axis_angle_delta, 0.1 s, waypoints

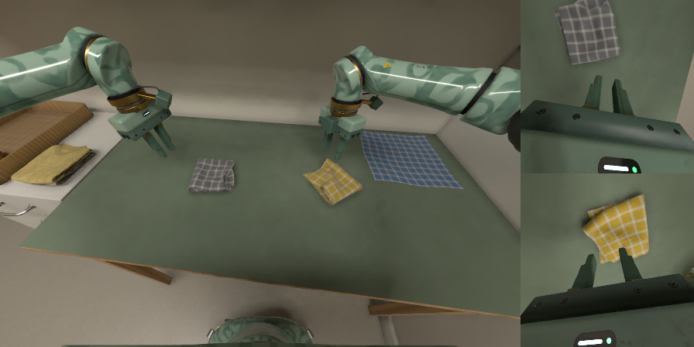R 576 -213 899, -13 -5 -99, -90 -42 14, 40. L 539 251 940, -4 -15 -99, -91 42 -3, 19. Base. Head 0 50. Camera 194 0 1253, 64 0 -77, 0 -100 0

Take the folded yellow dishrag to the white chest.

right position: -2.3 -0.9 -1.0; rotation: -0.06 1.00 -0.08 0.2
left position: 0.0 -0.1 0.0; rotation: 0.52 -0.85 -0.06 0.3
base: 0.0 0.0 0.0
head: 0.3 -0.2
